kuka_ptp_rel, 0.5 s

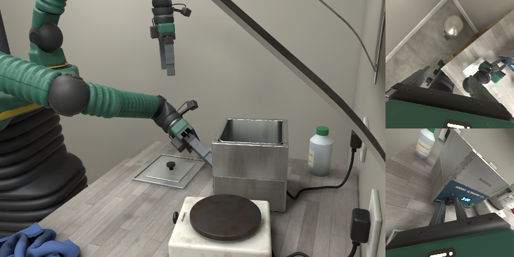R joints 11 106 73 78 18 -96 -117, 672 -90 50, 73 -51 -45, -6 -71 70, 25. L joints -9 22 -6 99 3 59 25, 495 168 263, 0 0 -100, 39 -92 0, 110. Torso joints 738. Camera 769 -898 459, -17 92 -35, 98 17 -5

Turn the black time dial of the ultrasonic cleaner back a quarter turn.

R: PTP_REL {A1 0.05, A2 -0.17, A3 0.06, A4 0.50, A5 0.27, A6 -0.46, A7 -0.12}
R: GRIP(45.3)
